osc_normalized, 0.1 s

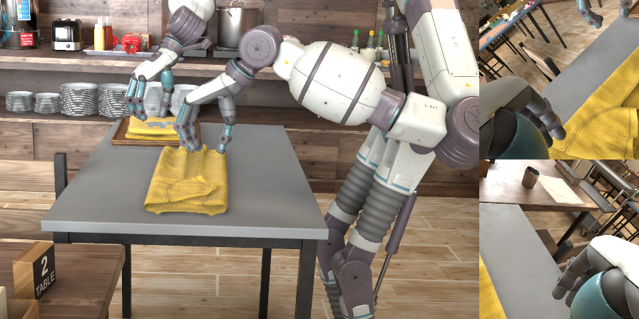R 624 95 150, 0 0 -100, 82 57 0, 40, tips 21 28 153, 30 88 154, 6 88 154. L 474 383 146, 0 0 -100, -95 32 0, 40, tips 21 -28 153, 30 -88 155, 6 -88 154. Base. Camera 469 1661 487, -5 -96 -28, -100 4 5

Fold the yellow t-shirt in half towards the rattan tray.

[0.000, 0.000, 0.000, 0.000, 0.000, 0.000, 0.33, 0.000, 0.000, 0.000, 0.000, 0.000, 0.000, 0.000, 0.000, 0.000, 0.000, 0.000, 0.000, 0.000, 0.000, 0.000, 0.33, 0.000, 0.000, 0.000, 0.000, 0.000, 0.000, 0.000, 0.000, 0.000, 0.028, -0.002, 0.007]
